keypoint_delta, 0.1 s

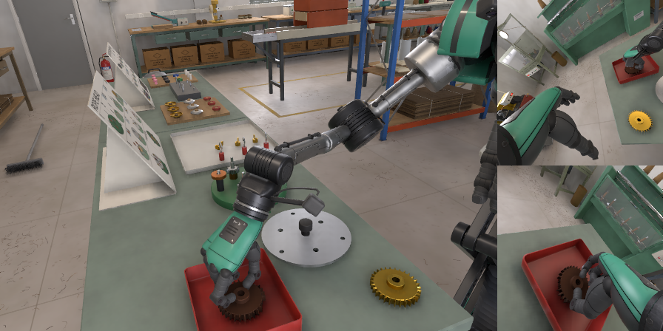R -45 451 411, -1 100 -1, -69 -1 -73, 12, tips 18 27 107, 19 64 108, 6 45 63, -10 43 56, -22 42 51. L 279 205 340, 0 100 0, 77 0 63, 96, tips 15 12 123, 21 -106 124, 4 -106 125, -13 -107 122, -28 -104 102. Camera 468, -3 46 89, 100 6 0

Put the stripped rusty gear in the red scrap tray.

R500505500505499504499500498t499497501i500503501m500500500r500500500l501499501 L500500500
